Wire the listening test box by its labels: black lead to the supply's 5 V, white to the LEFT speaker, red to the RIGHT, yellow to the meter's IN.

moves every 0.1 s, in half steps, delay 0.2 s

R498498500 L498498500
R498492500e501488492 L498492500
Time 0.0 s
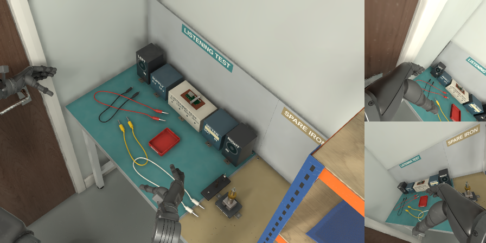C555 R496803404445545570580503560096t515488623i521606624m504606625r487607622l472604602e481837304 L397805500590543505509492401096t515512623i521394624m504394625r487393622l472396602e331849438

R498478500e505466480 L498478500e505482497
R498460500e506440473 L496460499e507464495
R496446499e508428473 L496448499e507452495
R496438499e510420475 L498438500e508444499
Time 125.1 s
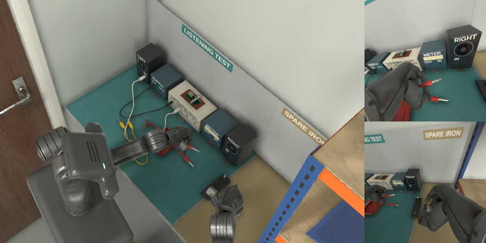C555 R547829407465577554583500555010t518529607i518565608m506543574r490540566l478539560e541819294 L523860471539592500468514406002t518466606i519444608m507455562r490457556l478458550e424843427

R452468598500480500500 L478506553512446500500t502487492i504517488r500499499e529498508
R449466602500480500500 L478510553512446500500t501491495i503513491e532496515
R447466604500478500500 L480514552512444500500t501492496i503512492e538494516
R447464604500478500500 L481518550512444500500e543488526
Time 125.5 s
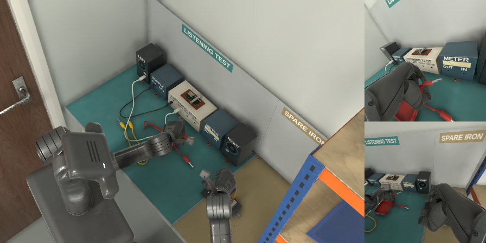C555 R540825421460577550578500563010t518529607i518565608m506543574r490540566l478539560e544819308 L519860481536591519499520402002t518466606i518444608m507455562r490457555l478458550e427843428

R447464605500478500500 L483522548512444500500r499500500e546484533
R449466602500480500500 L481524548512446500500e551484525
R452468592502482500500 L484524542512452500500
R459472575502484500500 L487522533510460499500
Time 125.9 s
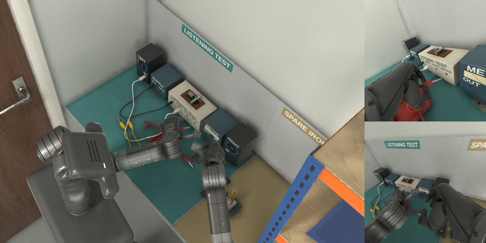C555 R529818441453577543567500574010t518529607i518565608m506543574r490540566l478539560e545815330 L515864492526589538535528410002t518466607i518444608m507455562r490457555l478458550e435841432

R468478556502488500500 L490518525506468499500
R476482541502492500500 L494512515504476499500t500492496
R487490522 L495506507
L498500500502496500500
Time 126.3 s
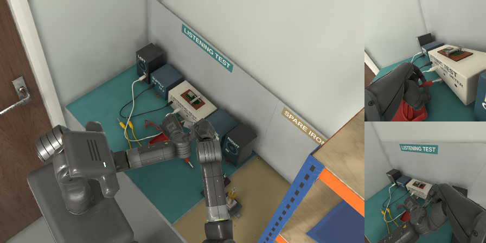C555 R521813457448577537558500581010t518529607i518565608m506543574r490540566l478539560e542809347 L512869500513586549559533426002t518466607i518444608m507455562r489457555l478458550e445839433

R498498498500500500500
hold
R501496496
hold
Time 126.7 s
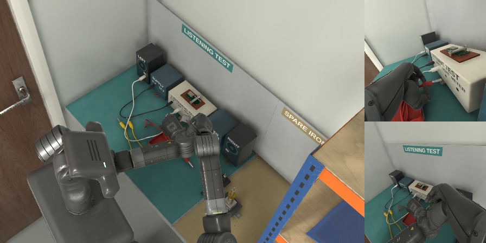C555 R519812460447576537557500582010t518529607i518565608m506543574r490540566l478539560e541808350 L511870501511585551563534430002t517467607i518444608m507455562r489457555l478458550e447838433

R501496496
R501496494 L498498498
hold
hold
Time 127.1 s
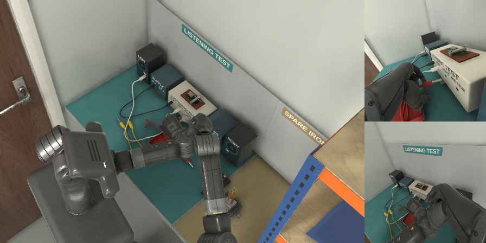C555 R519812460447576537557500582010t518529607i518565608m506543574r490540566l478539560e541808350 L511870501511585551563534430002t517467607i519444608m507455562r489457555l478458550e447838433

hold
hold
L502496500505502497500
L504494503507502493500
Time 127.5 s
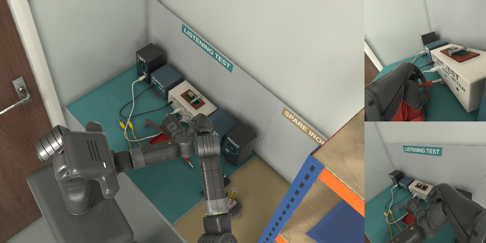C555 R520812460447576537557500582010t518529607i518565608m506543574r490540566l478539560e541808350 L511870501511585551563534430002t517467607i519444608m507455562r489457555l478458550e447838433

L505494505510504489500
L505494505510504489500
L507496505
L507496505
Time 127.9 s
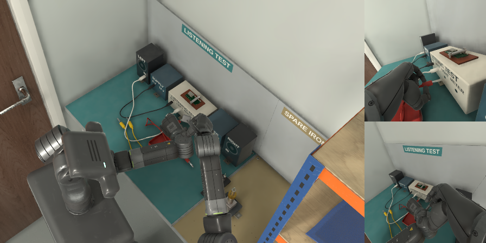C555 R520812460447576537557500582010t518529607i518565608m506543574r490540566l478539560e541808350 L512870502515583554563534430002t517467607i519444608m507455562r489457555l478458550e446838433

L509496505
L509498505
L509498505
L509496507
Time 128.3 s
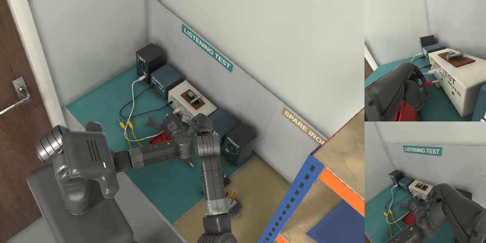C555 R520812460447576537557500582010t518529607i518565608m506543574r490540566l478539560e541808350 L514869503518581556563534431002t517467607i519444608m507455562r489457555l478458550e446838434

L507496505
hold
hold
hold
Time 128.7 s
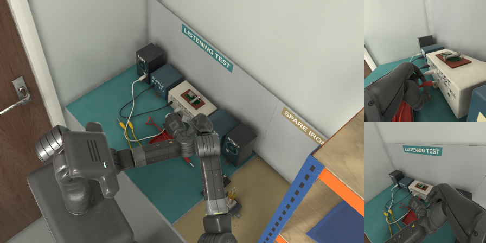C555 R520812460447576537557500582010t518529607i518565608m506543574r490540566l478539560e541808350 L516869505518581556563534431002t517467607i519444608m507455562r489457555l478458550e449837434

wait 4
L511496506
L524494516
L530492518t501491495i503513491m500500501r500500501
L524494514t502488494i504515489
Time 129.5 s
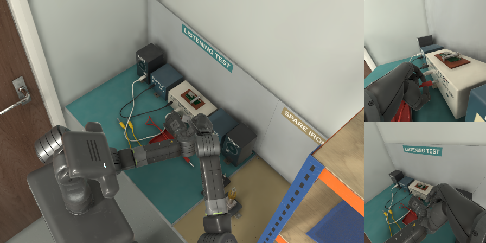C555 R520812460447576537557500582010t518529607i518565608m506543574r490540566l478539560e541808350 L517869506517581556563534431002t517466606i519444608m507455562r489457555l478458550e449837435

L525492512t503487493i504517488
L525492512t504485492i505519486
Lt504482490i505521484
Lt504480489i505522483
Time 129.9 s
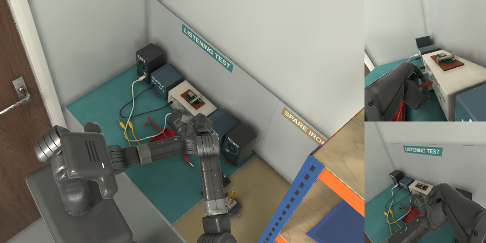C555 R519812460447576537557500582010t518529607i518565608m506543574r490540566l478539560e541808350 L519869508517581556564534431002t516466606i519444608m507455563r490457556l478458550e454834436

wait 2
L508494499
L503496496
L499498496
L495500493
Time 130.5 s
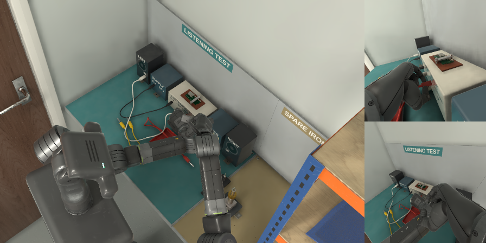C555 R519812460447576537557500582010t518529607i518565608m506543574r490540566l478539560e541808350 L520869509517581556564534431002t516466606i519444608m507455563r490457556l478458550e454834436

L495500493
L497498493
hold
hold
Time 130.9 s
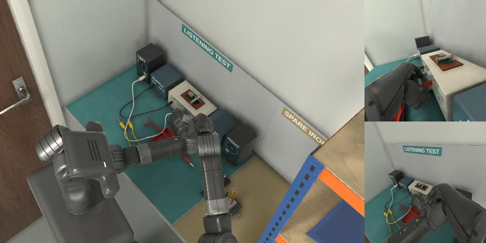C555 R520812460447576537557500582010t518529607i518565608m506543574r490540566l478539560e541808350 L520870509518581556564534431002t517466606i519444608m507455563r490457556l478458550e453835436

Lt502489495i503513492
L501498496t499500500i500501500
Lt500501500i500499500
Lt500502500i500498500
Lt500502500i500499499
Lt500503500i500498499
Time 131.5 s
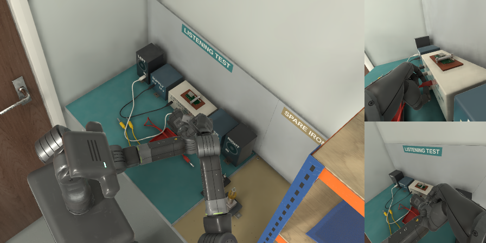C555 R520812460447576537557500582010t518529607i518565608m506543574r490540566l478539560e541808350 L520869508518581556563534431004t517467607i518442609m507455563r490457556l478458550e453835436

Lt500506501i499492499m500501504r500502503l501502502
Lt500504500i499492499m500501506r500503504l501502505
Lt500501499i499495500m500500506r500502507l500501504
R505498491500504500500 L495488493500502498500t500498499i500499500m499500506l500499504e486500510
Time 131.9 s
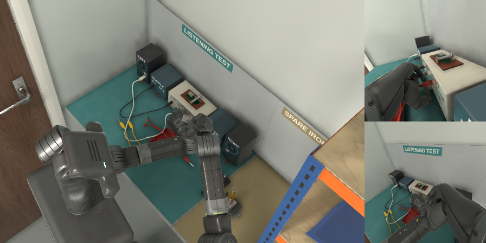C555 R520812460447576537557500582010t518529607i518565608m506543574r490540566l478539560e541808350 L520870508518581556563534430011t517472607i518437608m507456565r490458558l478459552e453835436

R522502477500510500500 L486472484498508500500i500501500m499500505r500500504l500501504e466506513
R540508459500518500500 L480462473496518499500i500501500m500501504l501501504e442516512
R557514443500528500500 L479464463492532501500m500500502r500500502
R566516431500534500500 L482476457490544503500r500500502
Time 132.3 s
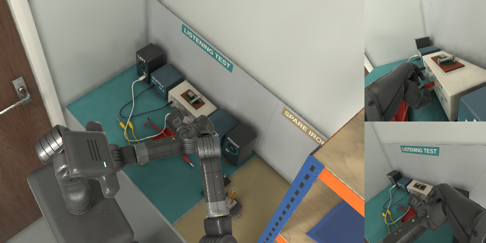C555 R522813458448577539560500580010t518529607i518565608m506543574r490540566l478539560e541808348 L518867507520581555561533428011t517472606i517434608m506456572r490460564l478460557e450835437

R574516424500538500500 L488486458488554502500m500500501l500500501
R580520423500538500500 L494498459488558502500
R580520423500540500500e507520424 L497502463488558502500e413492528
R582520423500540500500 L497506463488558502500e416482536
